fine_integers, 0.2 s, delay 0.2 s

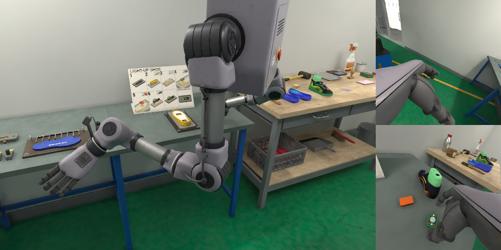R 265 -561 885, 30 -6 -95, -31 -95 -3, 41, tips 15 8 124, 24 85 126, 5 43 74, -11 40 66, -27 38 59. L 453 395 1065, 72 2 -69, 7 -100 4, 96, tips 15 12 123, 26 -105 124, 5 -106 125, -16 -106 122, -40 -102 103. Base. Camera -172 797 1571, 37 -80 -47, -90 -43 1
26543,-56051,88510,30489,-4869,4845,4083,1530,835,12431,2394,8494,12574,500,4342,7421,-1129,3991,6611,-2706,3765,5931,45257,39544,106536,28737,1326,12352,9600,1501,1198,12309,2592,-10543,12444,500,-10619,12530,-1612,-10639,12166,-3973,-10204,10318,0,0,0

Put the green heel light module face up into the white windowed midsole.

26510,-56074,86845,30457,-4992,4849,2852,1530,1511,12430,2347,7594,12576,500,4343,7277,-1129,3992,6502,-2716,3778,5851,45251,39528,106530,28734,1324,12349,9600,1500,1195,12310,2592,-10540,12445,500,-10616,12531,-1612,-10638,12166,-3972,-10202,10319,1,1,0
